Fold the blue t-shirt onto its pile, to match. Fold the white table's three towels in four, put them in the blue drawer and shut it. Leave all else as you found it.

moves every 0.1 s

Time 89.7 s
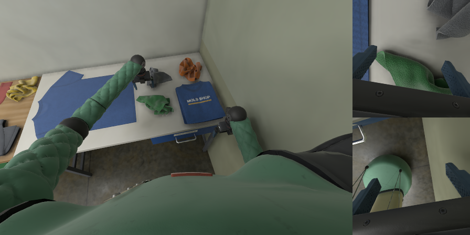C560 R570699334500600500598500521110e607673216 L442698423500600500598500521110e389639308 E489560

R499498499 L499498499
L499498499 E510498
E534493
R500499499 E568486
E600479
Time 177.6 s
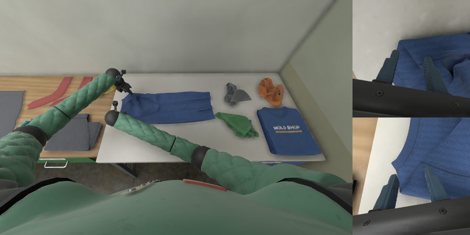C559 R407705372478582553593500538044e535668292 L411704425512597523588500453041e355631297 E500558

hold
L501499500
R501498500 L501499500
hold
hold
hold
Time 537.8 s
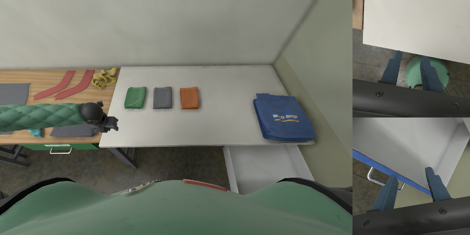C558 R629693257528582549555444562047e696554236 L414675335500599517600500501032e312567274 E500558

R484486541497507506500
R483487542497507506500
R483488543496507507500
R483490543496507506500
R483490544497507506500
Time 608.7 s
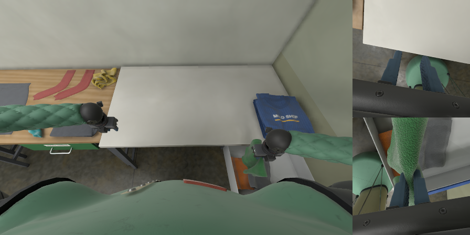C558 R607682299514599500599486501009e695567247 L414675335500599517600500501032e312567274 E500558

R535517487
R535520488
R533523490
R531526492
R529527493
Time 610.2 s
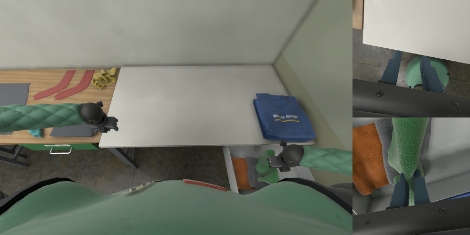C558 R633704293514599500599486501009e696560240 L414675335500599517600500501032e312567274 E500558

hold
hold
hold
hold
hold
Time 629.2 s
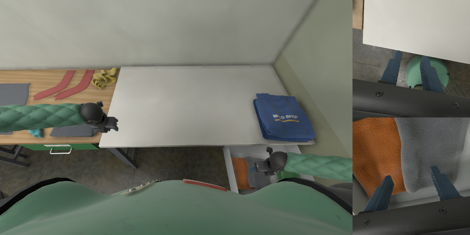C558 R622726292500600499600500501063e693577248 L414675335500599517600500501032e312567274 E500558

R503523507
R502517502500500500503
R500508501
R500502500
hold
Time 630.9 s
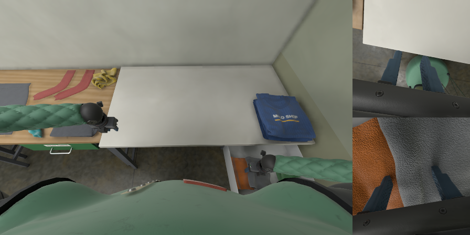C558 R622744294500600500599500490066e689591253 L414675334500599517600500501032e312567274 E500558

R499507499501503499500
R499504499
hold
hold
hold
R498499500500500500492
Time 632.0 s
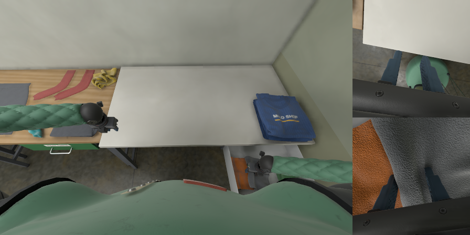C558 R621747295500600500599500487045e688593254 L414675334500599517600500501032e312567274 E500558

R497500500500500500490
R497499500500500500492
R497499500
R497500499500500500493
R498500499
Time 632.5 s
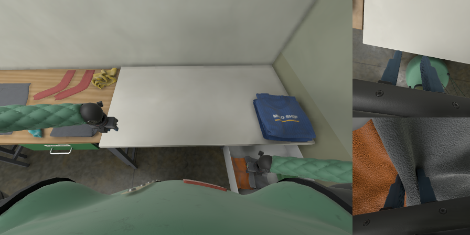C558 R620747295500600500599500487021e688594254 L414675334500599517600500501032e312567274 E500558

R498499499500500500490
R498499500500500500490
R498500500500500500493
R498501500500500500493
R498501499500500500494
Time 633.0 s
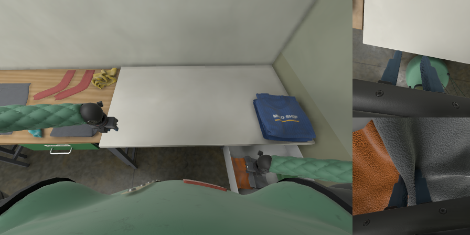C558 R619746295500600500599500487013e688594255 L414675335500599517600500501032e312567274 E500558

R498501499500500500494
R499501499500500500494
hold
hold
hold
R502494499
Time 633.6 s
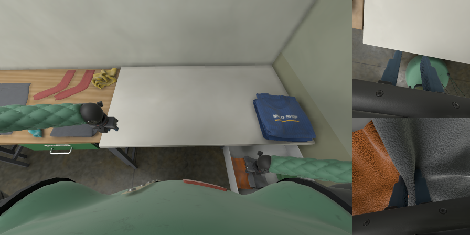C558 R618746295500600500599500487012e687594255 L414675335500599517600500501032e312567274 E500558

R504487498500501499500
R507478498
R508470498
R510467499500500500500
R510467499500499501500
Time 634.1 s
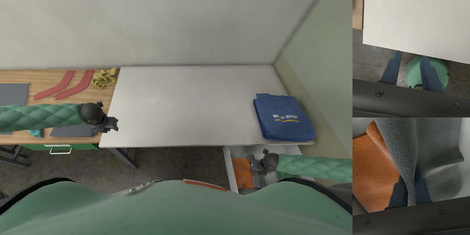C558 R622735294500600500599500487012e691584250 L414675334500599517600500501032e312567274 E500558

R510469499500498502500
R511468499500498502500
R512469499500499503500
R513469499500499503500
R515470499500498503500
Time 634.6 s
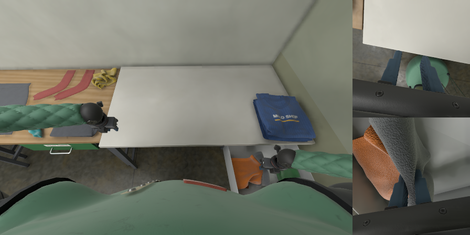C558 R628719294495600500599505489012e695568244 L414675334500599517600500501032e312567274 E500558

R517472499500497503500
R520475499500497503500
R523478498500497503500
R526481498500496503500
R528483498501496502500
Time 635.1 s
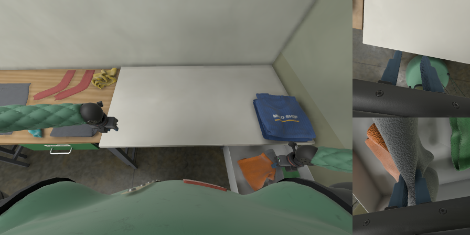C558 R639707294490600500599510494012e696553237 L414675335500599517600500501032e312567274 E500558

R529485499501496502500
R529488498501496502500
R531492498500496502500
R531496498e500492493
R532498499500498501500e500495493
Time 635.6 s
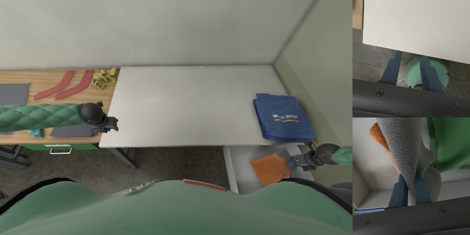C558 R656702294487599500599513500012e696543232 L414675335500599517600500501032e312567274 E500558

R531500499
R531503499
R529505499
R524505499
R517504499
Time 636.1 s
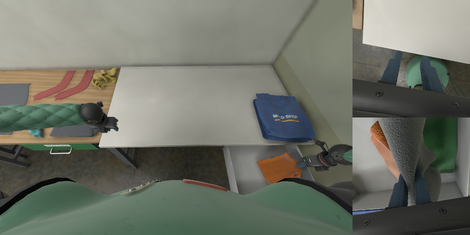C558 R671705294486599500599514501012e696543231 L414675335500599517600500501032e311567274 E500558

R508501499
R502499499
hold
hold
hold
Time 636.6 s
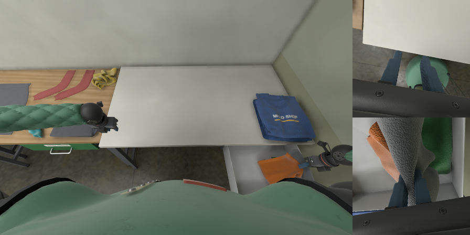C558 R674706294487599500599513501012e696543231 L414675335500599517600500501032e311567274 E500558

hold
R498498499
hold
hold
hold
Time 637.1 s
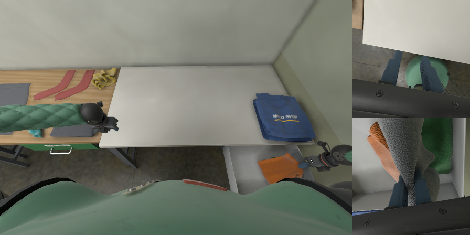C558 R673706294487599500599513501012e696543231 L414675335500599517600500501032e311567274 E500558

hold
hold
hold
hold
hold
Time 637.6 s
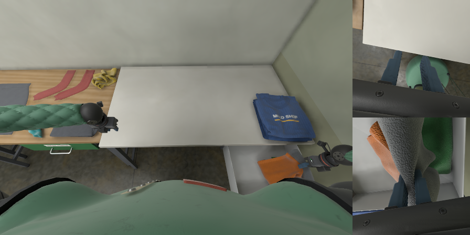C558 R673706294487599500599513501012e696543231 L414675335500599517600500501032e311567274 E500558

hold
R494491500
R488484500
R481476499500500501500
R476470499
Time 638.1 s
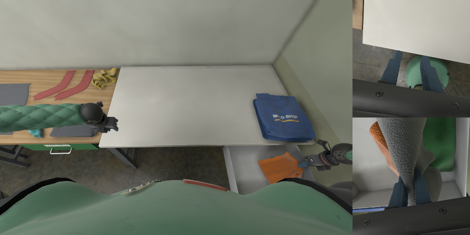C558 R669701294486599500599514500012e695540229 L413675335500599517600500501032e311567274 E500558

R474468500500499502500
R472468501
R472469502501499502500
R472470501
R471472501500499502500
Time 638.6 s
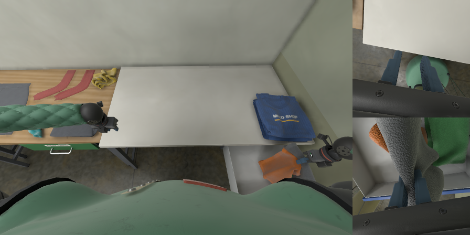C558 R656685295485599500599515501012e695531224 L414675335500599517600500501032e312567274 E500558

R469471502
R469472502500500502500e498496494
R469473504500500503500e499499494
R468474505
R469474506500499503500
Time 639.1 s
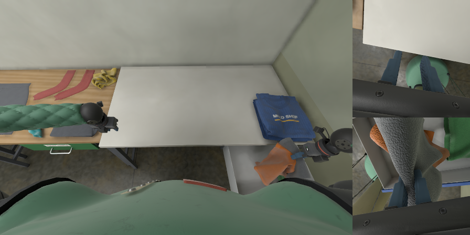C558 R640671298482598500598518501012e694527221 L414675335500599517600500501032e312567274 E500558

R468476508
R468476510500499503500
R467477511
R468478512500500503500
R467479512
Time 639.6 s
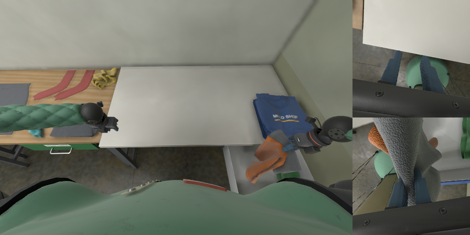C558 R624660303479598500598521501012e694529222 L414675335500599517600500501032e312567274 E500558

R466480512500500503500
R467481514
R468482515
R468482516501499502500
R468482517
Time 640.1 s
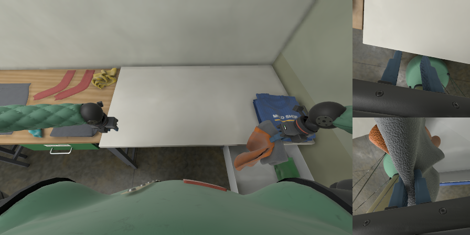C558 R607650311476597500597524501012e696538229 L414675335500599517600500501032e312567274 E500558

R468483518
R469483519500500501500
R470483521
R471484521
R471485522
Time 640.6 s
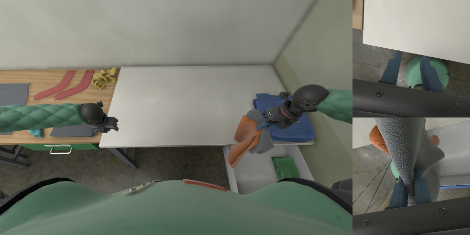C558 R591642322476597500597524501012e696553243 L414675334500599517600500501032e312567274 E500558

R472486523
R471486524
R471487524
R471488523e489530542
R471489524500500502500e487527542
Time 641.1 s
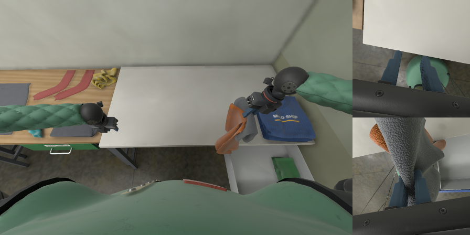C559 R576636334476597500597524501012e692569262 L414675334500599517600500501032e312567273 E500558

R470490524e484526544
R472492522
R482494514
hold
R500498498
